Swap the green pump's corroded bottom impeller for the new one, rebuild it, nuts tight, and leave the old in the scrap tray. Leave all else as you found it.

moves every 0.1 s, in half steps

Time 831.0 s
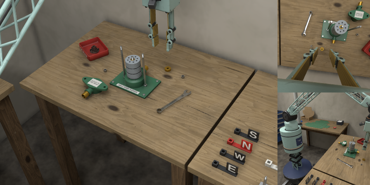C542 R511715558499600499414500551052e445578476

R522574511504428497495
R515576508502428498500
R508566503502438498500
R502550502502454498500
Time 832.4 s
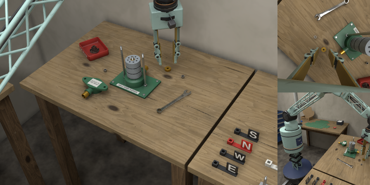C542 R514734560500600500401500489047e450589481

R500524500500500500487
R500538500
R500542500
R500536500
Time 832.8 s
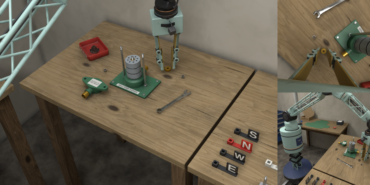C542 R514742560500600500401499489034e452593483

R500524500
R500510500
hold
hold
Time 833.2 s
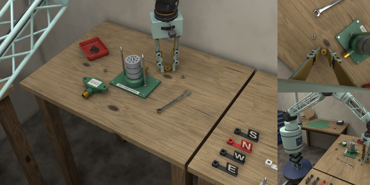C542 R514744560500600500401500489034e452595484

R500500498500500498480
hold
R500500500
hold
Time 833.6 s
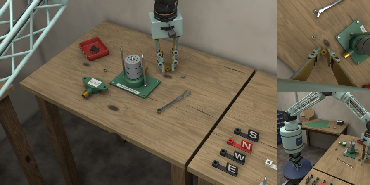C542 R514744560501600500401501489026e452595484

hold
hold
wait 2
R500488500
R500472500500496500500
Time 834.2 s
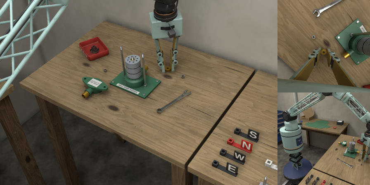C542 R514744560501600500401501489025e452594483

R498450500500478500500
R496436499500458502500
R491428495498440502500
R489428491498432500500
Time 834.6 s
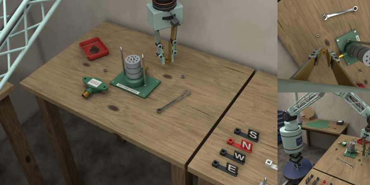C542 R514733560500600500405501467025e449587480

R480428489498428500500
R474430485500428500500
R467434482498428502500
R461440479498428502500
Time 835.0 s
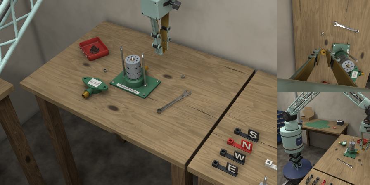C542 R509718557501600501436502423025e443575475

R454446476498426502500
R450450473498426502500
R446458471498428500500
R441466468496428501500
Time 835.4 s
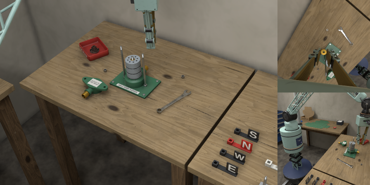C542 R497705551501600501493502400025e435562468

R439476466496428503500
R438486464496428503500
R441506466496430503500
R448524473498434502500
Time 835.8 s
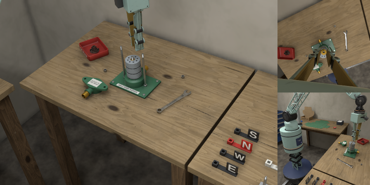C542 R484703544501600501546500411025e426552463

R470534484498452502500
R489528493498470502500
R498516498498486502500
hold
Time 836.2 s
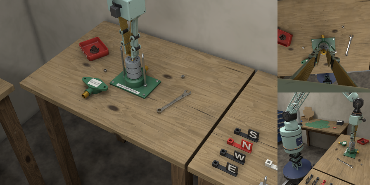C542 R480709542500600500567500426025e426553464

hold
hold
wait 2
R502502500
R502504500
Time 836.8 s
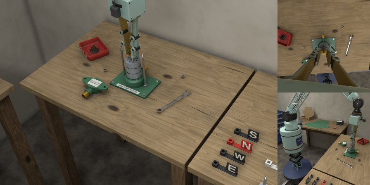C542 R480709542500600500567500426025e426553464

R502508500
R500508500
R500510500
R500510500
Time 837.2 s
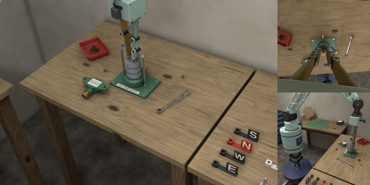C542 R480710542500600500567500426025e426554465

R500510500
R500510500
R500506500
R500504500
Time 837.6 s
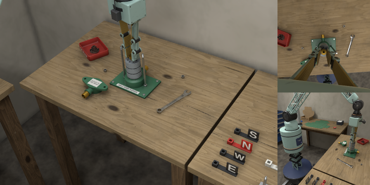C542 R480712542500600500567500426025e427554465

hold
hold
R500504500500534500500
R500504500500568500500
R500504500500582500500
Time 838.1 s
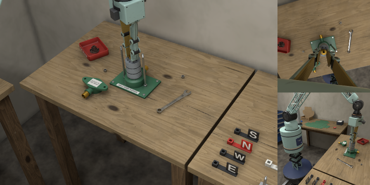C542 R480712542500600500547500412025e427555465

R500504500500584500500
R500504500500584500500
R500504500500584500500
R500504500500584500500
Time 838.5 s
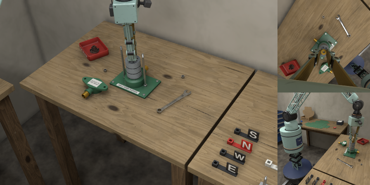C542 R480712542500600500487500401025e427555465

R500504500500584500500
R500504500500584500500
R500504500500582500500
R500504500500582500500
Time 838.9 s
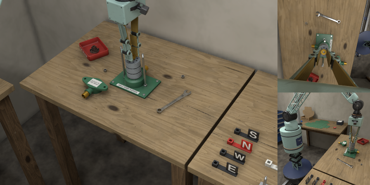C542 R480712542500600500432500427025e427555466

R500504500500584500500
R500504500500584500500
R500504500500584500500
R500504500500584500500
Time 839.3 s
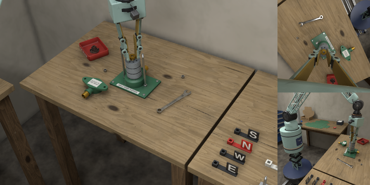C542 R480712542500600500402500481025e427555466

R500504500500584500500
R500504500500584500500
R500504500500582500500
R500504500500582500500
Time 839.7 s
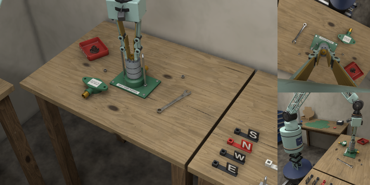C542 R480712542500600500409500541025e427555466

R500504500500584500500
R500504500500584500500
R502504500500584500500
R502504500500584500500
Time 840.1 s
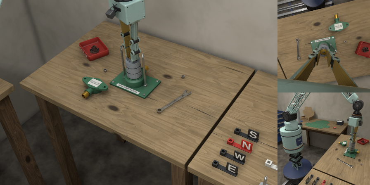C542 R480712542500600500450500587025e427555466

R500504500500584500500
R500504500500584500500
R500502500500582500500
R502502500500582500500
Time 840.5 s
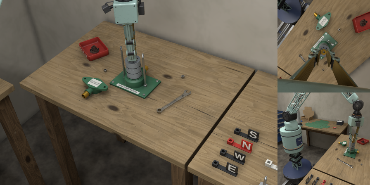C542 R480712542500600500510500600025e427555465

R502502500500584500500
R502502500500584500500
R500502500500584500500
R500502500500582500500
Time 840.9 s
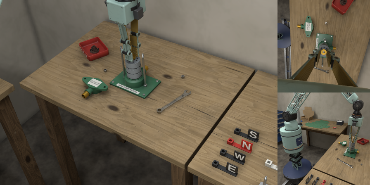C542 R480712542500600500566500575025e427555466

R500502500500582500500
R502502500500582500500
R502502500500582500500
R502502500500584500500
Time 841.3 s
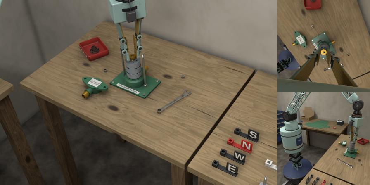C542 R480712542500600500597500522025e427555466

R500502500500584500500
R500502500500582500500
R500502500500564500510
R500502500500530500509
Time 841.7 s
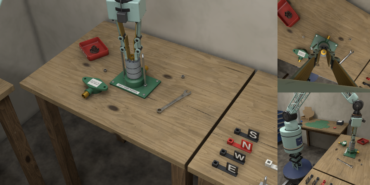C542 R480712542500600500594500466026e427555466

hold
R500500500500500500500
hold
hold
R500498500500480500500
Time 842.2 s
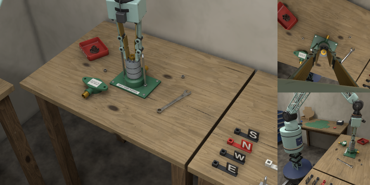C542 R480712542500600500593500463034e427555466

R500498500500448500500
R500500500500426500500
R500500500500420500500
R500500500500418500500
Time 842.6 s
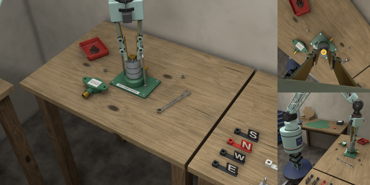C542 R480712542500600500600500510034e427555466

R500500500500418500500
R500500500500420500500
R500500500500420500500
R500500500500418500500
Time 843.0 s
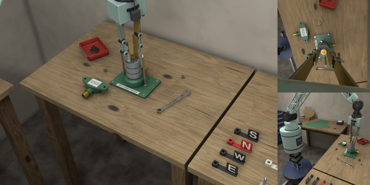C542 R480712542500600500576500565034e427555465

R500500500500418500500
R500500500500420500500
R500500500500420500500
R502500500500418500500
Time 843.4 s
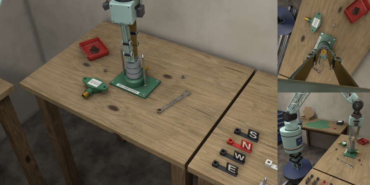C542 R480712542500600500524500597034e427555465

R500500500500418500500
R500500500500420500500
R500500500500420500500
R500500500500420500500
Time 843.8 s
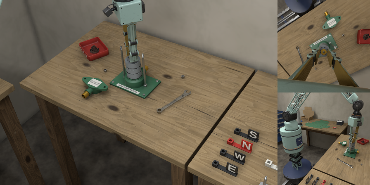C542 R480712542500600500463500593034e427555465

R500500500500420500500
R500500500500418500500
R500500500500418498500
R500500500500420498500
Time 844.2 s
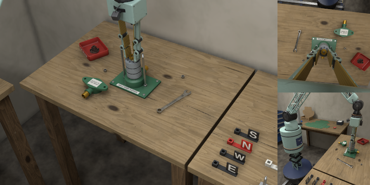C542 R480712542500600500421500561034e427555465

R500500500500420500500
R500502500500420500500
R500500500500418500500
R500500500500418500500
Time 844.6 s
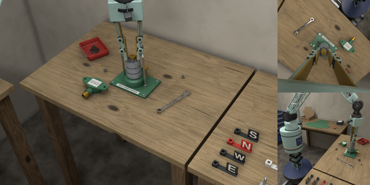C542 R480712542500600500400500497034e427554465

R502500500500420500500
R500500500500420500500
R500500500500418500500
R500500500500418500500
